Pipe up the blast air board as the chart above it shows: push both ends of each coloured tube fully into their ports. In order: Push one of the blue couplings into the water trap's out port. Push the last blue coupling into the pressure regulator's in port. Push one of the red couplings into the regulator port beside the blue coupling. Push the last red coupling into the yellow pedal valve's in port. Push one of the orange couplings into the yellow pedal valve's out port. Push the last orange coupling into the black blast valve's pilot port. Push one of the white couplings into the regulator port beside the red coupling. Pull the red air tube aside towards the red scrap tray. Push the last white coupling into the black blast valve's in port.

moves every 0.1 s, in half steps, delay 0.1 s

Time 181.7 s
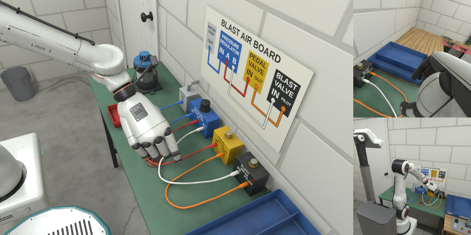C542 R497641373533594509543493410045t521521676i521612677m509562606r486557594l469555585e373534364

hold
hold
hold
hold
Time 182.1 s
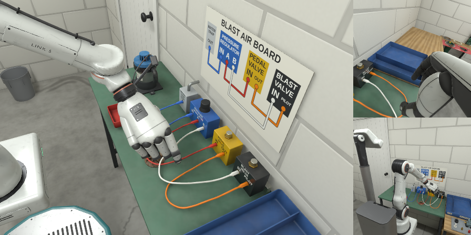C542 R497641373533594509543493410045t521521676i521612677m509562606r486557594l469555585e373534364

done
